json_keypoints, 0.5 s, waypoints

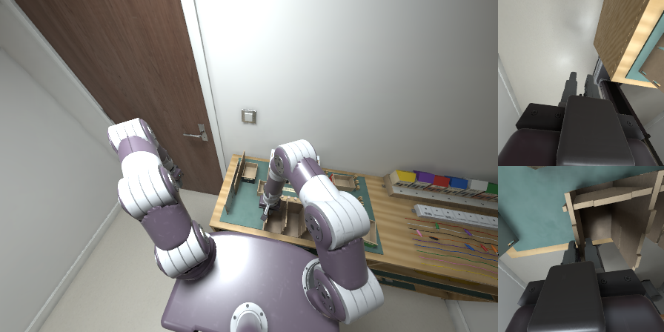R 345 -13 140, -1 0 -100, 0 -100 0, 18. L 363 466 210, -1 0 -100, 0 -100 0, 18. Base. Camera 15 18 965, 58 12 -81, 20 -98 0
{"right": {"points": [346.7, -13.2, 260.4, 345.0, 6.0, 140.4, 345.1, -32.1, 140.4]}, "left": {"points": [364.3, 466.2, 330.5, 363.3, 447.0, 210.5, 363.3, 485.4, 210.5]}, "base": [0.0, 0.0, 0.000]}

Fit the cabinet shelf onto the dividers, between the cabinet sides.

{"right": {"points": [349.8, -22.2, 296.0, 349.9, -3.0, 176.1, 349.9, -41.1, 176.0]}, "left": {"points": [414.7, 423.3, 324.9, 414.5, 405.8, 204.7, 414.6, 444.2, 205.2]}, "base": [0.0, -0.1, 0.000]}
